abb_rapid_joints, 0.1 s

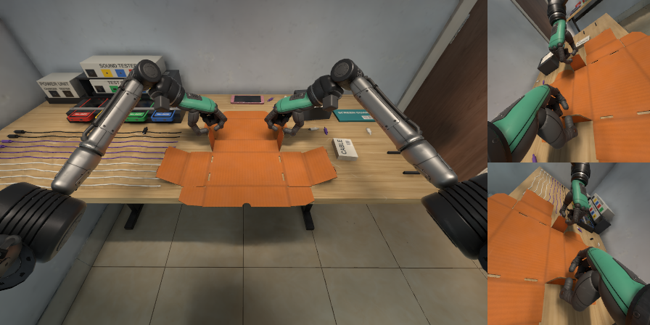R joints 76 25 -42 64 81 -76 -45, 666 -111 852, 4 10 -99, 38 92 11, 5, tips 19 34 101, 18 65 108, 6 43 74, -10 40 66, -22 39 60. L joints 72 20 -32 65 73 -80 -46, 666 101 853, 5 -11 -99, -37 92 -12, 6, tips 18 -34 102, 17 -65 107, 6 -43 74, -10 -40 66, -21 -39 60. Torso joints 156. Base. Head 0 31. Camera 192 0 1198, 71 0 -71, 0 -100 0
T_ROB_R: MoveAbsJ [76.4,25.5,-42.0,63.8,81.4,-76.2,-45.3], vmax, fine, tool0;
T_ROB_R: g_MoveTo 5.2;
T_ROB_R: Set_thumb [18.7,34.0,100.8];
T_ROB_R: Set_index [17.6,65.1,107.5];
T_ROB_R: Set_middle [6.2,43.4,74.2];
T_ROB_R: Set_ring [-10.0,40.3,65.9];
T_ROB_R: Set_little [-21.6,39.1,60.0];
T_ROB_L: MoveAbsJ [72.3,20.4,-32.2,64.6,72.9,-80.1,-46.0], vmax, fine, tool0;
T_ROB_L: g_MoveTo 5.5;
T_ROB_L: Set_thumb [18.3,-33.7,101.6];
T_ROB_L: Set_index [17.5,-65.1,107.5];
T_ROB_L: Set_middle [6.3,-43.3,74.3];
T_ROB_L: Set_ring [-9.7,-40.2,66.4];
T_ROB_L: Set_little [-21.3,-39.2,59.9];
Set_torso [155.9];
Set_base [0.0,0.0,0.0];
Set_head [0.1,31.0];

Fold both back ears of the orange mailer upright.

T_ROB_R: MoveAbsJ [73.6,25.2,-42.3,68.1,78.0,-70.5,-37.7], vmax, fine, tool0;
T_ROB_R: g_MoveTo 7.3;
T_ROB_R: Set_thumb [18.2,31.5,105.4];
T_ROB_R: Set_index [17.0,64.9,108.4];
T_ROB_R: Set_middle [6.2,43.4,73.7];
T_ROB_R: Set_ring [-10.4,40.1,66.2];
T_ROB_R: Set_little [-21.4,39.1,59.4];
T_ROB_L: MoveAbsJ [70.1,20.2,-34.1,68.5,70.3,-74.2,-38.6], vmax, fine, tool0;
T_ROB_L: g_MoveTo 6.9;
T_ROB_L: Set_thumb [17.9,-31.2,105.5];
T_ROB_L: Set_index [17.3,-65.3,107.5];
T_ROB_L: Set_middle [6.2,-43.3,74.4];
T_ROB_L: Set_ring [-9.7,-40.2,66.6];
T_ROB_L: Set_little [-20.9,-38.5,59.3];
Set_torso [154.9];
Set_base [0.0,0.1,0.0];
